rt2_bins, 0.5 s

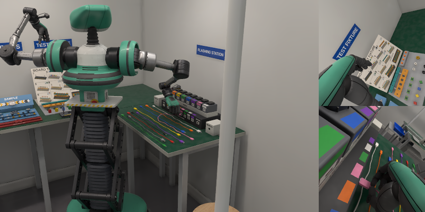R 304 -442 33, -2 -7 -100, -82 -57 6, 0, tips 17 40 106, 19 55 108, 7 44 66, -10 42 59, -22 41 54. L 370 468 510, 0 0 -100, -100 0 0, 96, tips 15 12 123, 21 -106 124, 4 -106 125, -13 -107 122, -28 -104 102. Base. Camera -1636 -568 763, 94 12 -32, 12 -99 0

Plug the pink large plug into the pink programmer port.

0 128 127 128 128 128 128 255 128 131 126 128 125 126 128 129 126 127 128 128 128 129 127 128 128 128 128 128 128 0 128 128 128 128 128 128 128 128 128 128 128 128 128 128 128 128 128 128
